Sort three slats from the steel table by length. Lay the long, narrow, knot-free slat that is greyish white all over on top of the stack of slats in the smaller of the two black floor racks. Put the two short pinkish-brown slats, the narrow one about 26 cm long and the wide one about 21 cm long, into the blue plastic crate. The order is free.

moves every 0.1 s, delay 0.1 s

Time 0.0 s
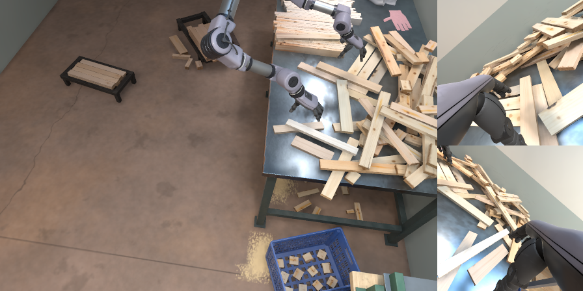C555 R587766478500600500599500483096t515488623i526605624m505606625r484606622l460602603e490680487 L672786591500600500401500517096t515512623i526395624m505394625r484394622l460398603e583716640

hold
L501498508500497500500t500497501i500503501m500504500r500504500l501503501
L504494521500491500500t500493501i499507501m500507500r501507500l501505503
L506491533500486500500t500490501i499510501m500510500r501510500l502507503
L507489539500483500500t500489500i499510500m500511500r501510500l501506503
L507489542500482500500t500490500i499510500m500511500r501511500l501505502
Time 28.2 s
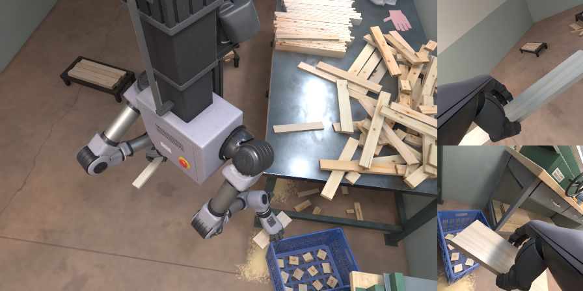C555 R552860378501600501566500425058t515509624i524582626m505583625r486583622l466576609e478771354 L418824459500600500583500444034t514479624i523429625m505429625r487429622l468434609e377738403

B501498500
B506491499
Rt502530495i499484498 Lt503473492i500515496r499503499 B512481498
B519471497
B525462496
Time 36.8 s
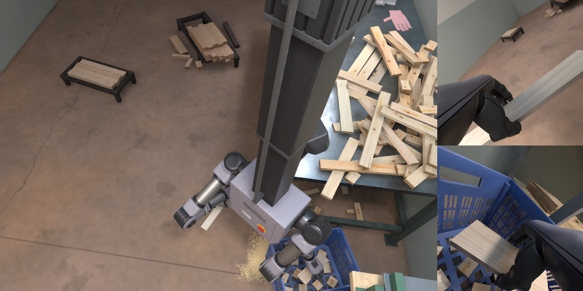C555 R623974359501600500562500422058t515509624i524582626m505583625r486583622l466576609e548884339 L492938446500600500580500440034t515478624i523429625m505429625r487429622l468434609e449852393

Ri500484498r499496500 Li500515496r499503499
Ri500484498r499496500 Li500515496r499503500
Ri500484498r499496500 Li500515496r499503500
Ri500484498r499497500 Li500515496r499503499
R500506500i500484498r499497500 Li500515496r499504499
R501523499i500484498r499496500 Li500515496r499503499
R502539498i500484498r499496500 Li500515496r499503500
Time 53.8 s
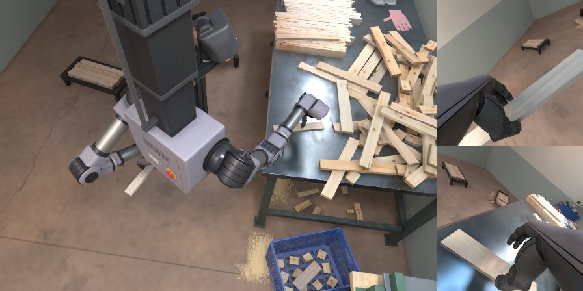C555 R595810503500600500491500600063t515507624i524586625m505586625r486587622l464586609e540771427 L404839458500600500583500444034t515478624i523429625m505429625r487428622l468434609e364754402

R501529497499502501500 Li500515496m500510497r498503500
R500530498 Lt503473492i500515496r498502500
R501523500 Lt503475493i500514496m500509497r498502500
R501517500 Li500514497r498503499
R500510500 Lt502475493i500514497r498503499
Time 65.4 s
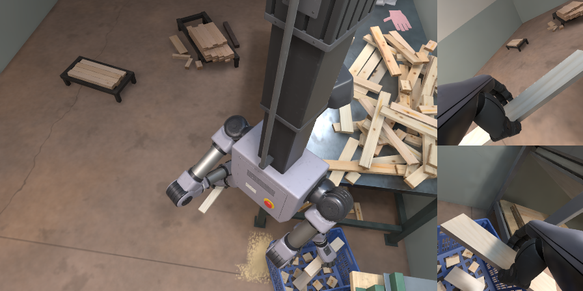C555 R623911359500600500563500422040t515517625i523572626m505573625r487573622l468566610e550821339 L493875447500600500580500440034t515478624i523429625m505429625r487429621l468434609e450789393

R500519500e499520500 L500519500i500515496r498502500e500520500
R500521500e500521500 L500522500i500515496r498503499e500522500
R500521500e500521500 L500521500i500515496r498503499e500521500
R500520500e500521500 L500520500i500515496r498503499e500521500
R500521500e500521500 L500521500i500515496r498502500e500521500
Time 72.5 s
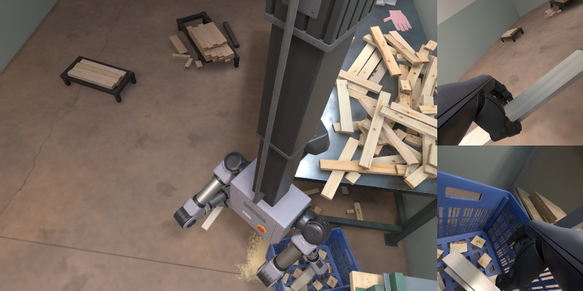C555 R625962356500600500571500430061t515509625i524585625m505585625r486585622l464585610e545881333 L493938447500600500580500440034t515478625i523429625m505429625r487429621l468434609e449852393

R509450495500485500500 Li500515496r498502500
R508456495500486500500 Lt502473492i500515496r498503500
R505473497500491499500 Li500514496r498503499
Li500514496r498503499
R500499501500500500500 Lt503473492i500514496r498503499
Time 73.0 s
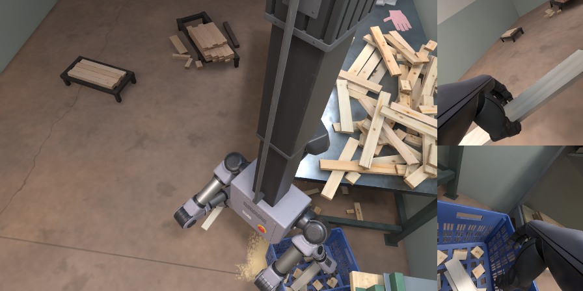C555 R629939354500600500585500448061t515509625i524585625m505585625r486585622l464585610e541874323 L493938447500600500580500440034t515478625i523429625m505429625r487429622l468434609e449852393

Lt503472492i500515497r498502500
Lt503471491i500515496r498502500
Li500516496m500510496r498502500
Li500515496r498503499 B499502499
Lt503472492i500515496r498503499 B497506498
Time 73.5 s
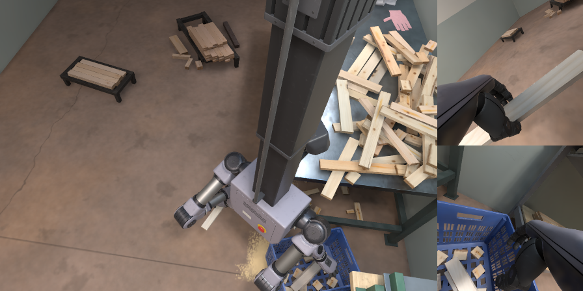C555 R629938354500600500585500448061t515509625i524585625m505585625r486585622l464585610e541874323 L493938447500600500580500440034t515478624i523429625m505429625r487428622l468434609e449852393

R499501501 Li500515496m500510497r498503499 B495511497
Li500515496r498502500 B492515497
Li500515496r498502500 B490520495
Li500515496r498502500 B488524494
Lt503473492i500515496r498503500 B487528493
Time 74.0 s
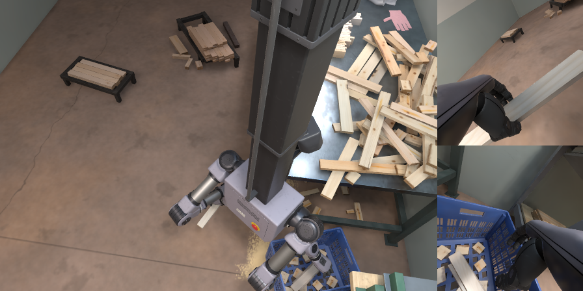C555 R621938356500600500585500447061t515509625i524585625m505585625r486585622l464585610e533874326 L486938450500600500579500439034t515478625i523429625m505429625r487428622l468434609e443852397

Li500515496r498503500 B485532492
Li500514496r498503499 B483536491
Li500514496r498503499 B481540490
Li500514496r498503499 B479543489
Lt503472492i500515497r498502500 B477546488
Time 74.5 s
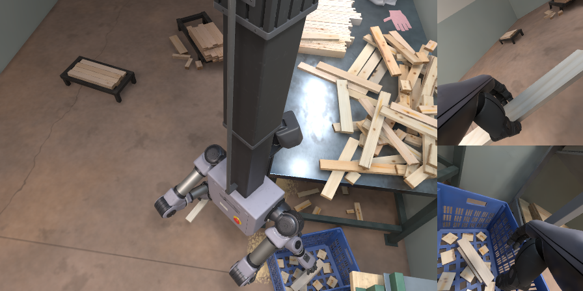C555 R600938360500600500583500444061t515509625i524585625m505585625r486585622l464585610e513874333 L469938459500600500577500436034t515478625i523429625m505429625r487429621l468434609e425852407

Lt503471491i500516496r498502500 B477549487
Li500516496r498502500 B475553486
Li500516496r498503499 B474555486
Lt503472492i500515496r498503499 B472558485
Lt502473492i500515496r498503499 B471561484
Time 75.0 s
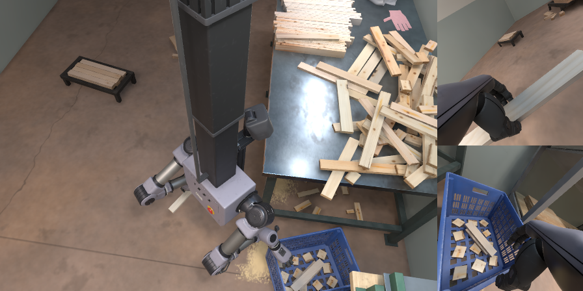C555 R573938368500600500580500440061t515509625i524585625m505585625r486585622l464585610e482874345 L446938472500600500574500433034t515478624i523429625m505429625r487429622l468434609e397852423

Li500515496r498502500 B470563484
Li500515496r498502500 B469565484
Li500515496r498502500 B469565483
Li500515496r498503500 B469566483
Li500515496r498503499 B469567482
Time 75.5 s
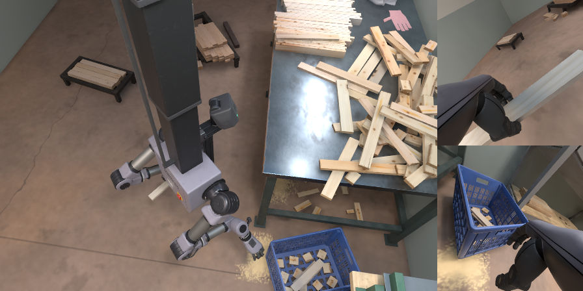C555 R532939381500600500576500435061t515509625i524585625m505585625r486585622l464585610e444874362 L412938494500600500569500428034t515478624i523429625m505429625r487428622l468434609e365852445

Li500515496r498503499 B468569482
Lt503473492i500515496r498503499 B467569482
Li500515496r498502500 B467568483
Li500515496r498502500 B468568483
Li500515496r498502500 B469567483
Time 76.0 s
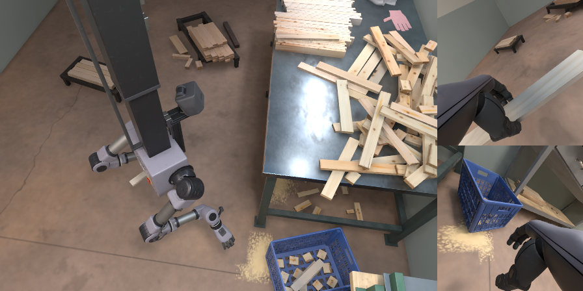C555 R497939395500600500572500431061t515509625i524585625m505585625r486585622l464585610e404874384 L384938515500600500565500424034t515478624i523429625m505429625r487429621l468434609e330853472

Li500515496r498503500 B468568482
Li500515496r498503499 B468567482
Li500515496r498503499 B470563484
Li500515496r498503499 B470564484
Li500515496r498502500 B471560485
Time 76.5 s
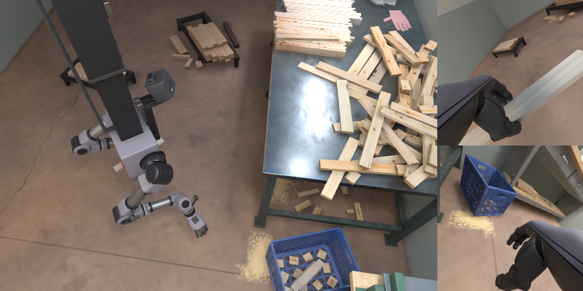C555 R457939414500600500567500426061t515509625i524585625m505585625r486585622l464585610e367874407 L353938542500600500560500420034t515478624i523429625m505429625r487429621l468434609e299852500

Li500515496r498502500 B472559485
Li500515496r498502500 B473556485
Li500515496r498503500 B474554486
Li500515496r498503499 B475552487
Li500515496r498503499 B478548488
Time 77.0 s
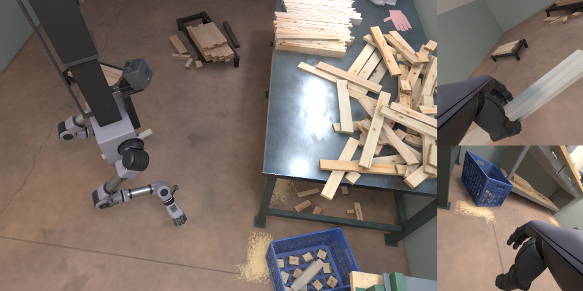C555 R430939429500600500563500422061t515509625i524585625m505585625r486585622l464585610e336874429 L332938562500600500555500417034t515478624i523429625m505429625r487428622l468434609e273852526

Li500515496r498503499 B480543489
Li500515496r498502500 B481540489
Li500515496r498502500 B482537490
Li500515496r498502500 B483534491
Li500515496r498503499 B486529493
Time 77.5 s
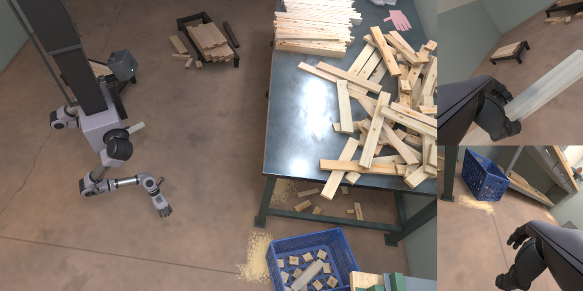C555 R406939444500600500560500420061t515509625i524585625m505585625r486585622l464585610e314874447 L315938581500600500552500414034t515478624i523429625m505429625r487428622l468434609e255852546

Li500515496r498503499 B488525494
Li500515496r498503500 B490521495
Li500515496r498502500 B492516496
Li500515496r498502500 B494512496
Li500515496r498503499 B496507498
